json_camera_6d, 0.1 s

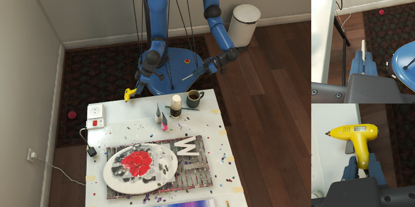R -98 -75 1315, -38 69 62, -12 -70 71, 23. L 232 -175 1380, -79 39 47, 9 -68 72, 5. Camera 1886, -5 -50 -86
{"right": {"position": [-0.098, -0.075, 1.315], "rotation": [-0.916, -0.199, -0.347, -0.116, -0.698, 0.707], "gripper": 0.023}, "left": {"position": [0.232, -0.175, 1.380], "rotation": [-0.603, -0.617, -0.505, 0.093, -0.684, 0.724], "gripper": 0.005}}

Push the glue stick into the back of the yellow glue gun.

{"right": {"position": [-0.088, -0.085, 1.328], "rotation": [-0.926, -0.358, -0.123, 0.158, -0.660, 0.735], "gripper": 0.001}, "left": {"position": [0.232, -0.175, 1.379], "rotation": [-0.603, -0.617, -0.505, 0.093, -0.684, 0.724], "gripper": 0.000}}
